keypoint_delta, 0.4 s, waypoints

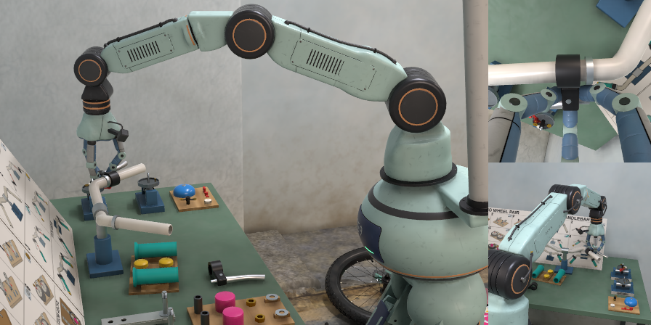R -334 577 1606, -2 100 6, -96 -1 -28, 18, tips 0 -16 146, 16 9 146, -13 8 145. Base. Camera 733, 0 33 94, 100 1 0

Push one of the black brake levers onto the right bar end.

R489500485485500496513499504t501521488i475484483m522487485 B500500499
